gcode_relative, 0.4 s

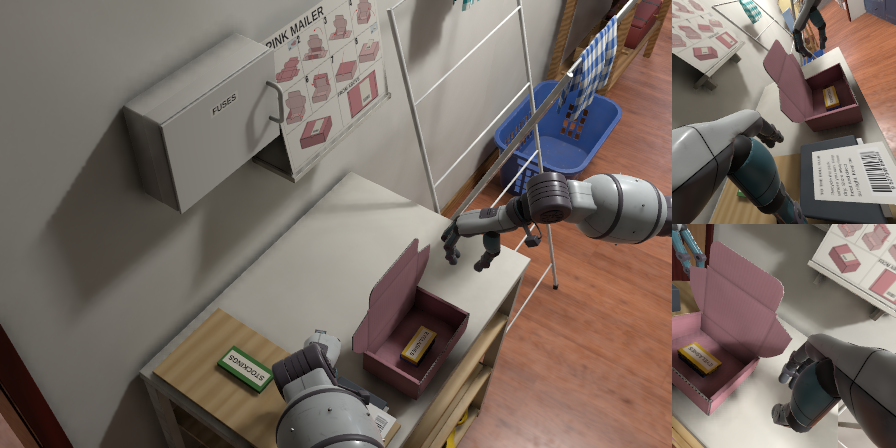R 618 -173 900, 4 9 -99, 97 22 6, 35, tips 21 30 153, 30 86 154, 6 86 154. L 688 280 911, 8 3 -100, -47 88 -1, 119, tips 21 14 152, 30 -128 154, 6 -130 155. Base. Camera 249 826 2094, 41 -55 -73, -80 -60 0

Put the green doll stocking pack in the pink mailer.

T1 G91 G1 X0.0 Y0.0 Z0.0 A0.0 B0.0 C0.0 S35.6
T2 G91 G1 X83.6 Y5.6 Z-0.7 A-0.6 B1.0 C27.3 S118.4
